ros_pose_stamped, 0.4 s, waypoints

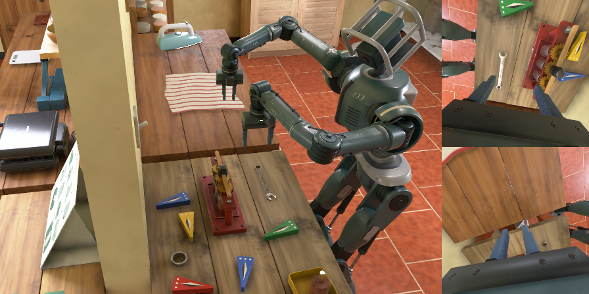R 505 -335 220, 1 0 -100, -99 13 -1, 28. L 480 62 256, 1 1 -100, 100 0 1, 80. Base. Camera 875 1459 1269, -15 -80 -58, -98 18 1
right_pose: {position: {x: 0.5050, y: -0.3347, z: 0.2199}, orientation: {x: -0.661, y: 0.751, z: -0.003, w: 0.001}}
right_gripper: {position: 0.0283}
left_pose: {position: {x: 0.4803, y: 0.0617, z: 0.2565}, orientation: {x: -0.708, y: -0.706, z: -0.007, w: 0.000}}
left_gripper: {position: 0.0800}
base: {forward: 0.0000, left: 0.0000, turn_left: 0.000}

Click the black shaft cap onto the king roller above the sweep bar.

right_pose: {position: {x: 0.5051, y: -0.3347, z: 0.2198}, orientation: {x: -0.661, y: 0.751, z: -0.004, w: 0.001}}
left_pose: {position: {x: 0.4511, y: 0.0556, z: 0.2621}, orientation: {x: -0.708, y: -0.706, z: -0.004, w: 0.002}}
base: {forward: 0.0001, left: 0.0000, turn_left: 0.000}
